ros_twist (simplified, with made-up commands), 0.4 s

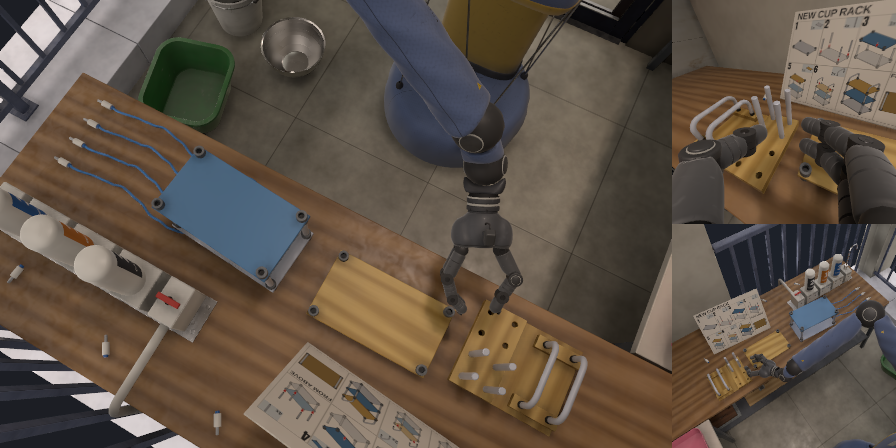R 900 264 140, 80 42 -43, 41 -90 -14, 43, tips 0 -33 176, 15 32 178, -15 32 178. Base. Camera 1143 88 1112, -25 -14 -96, -48 88 0

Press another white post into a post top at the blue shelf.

twist: {linear: {x: 0.081, y: 0.068, z: -0.070}, angular: {x: -0.12, y: -0.44, z: 0.22}}
gripper: {position: 0.044}
thumb: {thumb_x: 0.000, thumb_y: 0.000, thumb_z: 0.000}
index: {index_x: 0.000, index_y: 0.000, index_z: 0.000}
middle: {middle_x: 0.000, middle_y: 0.000, middle_z: 0.000}
cmd_vel: {linear: {x: 0.000, y: 0.000}, angular: {z: 0.000}}
